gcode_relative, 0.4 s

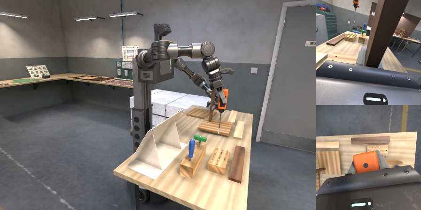R 678 -388 378, 43 8 -90, 18 -98 0, 42. L 526 84 167, -1 -100 1, -100 1 1, 17. Base. Camera 792 -1372 636, -45 84 -30, 88 47 1

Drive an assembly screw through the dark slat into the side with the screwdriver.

T1 G91 G1 X0.0 Y0.0 Z0.0 A0.0 B0.0 C0.0 S31.8
T2 G91 G1 X6.0 Y-33.5 Z32.0 A-1.3 B-0.6 C5.6 S0.4
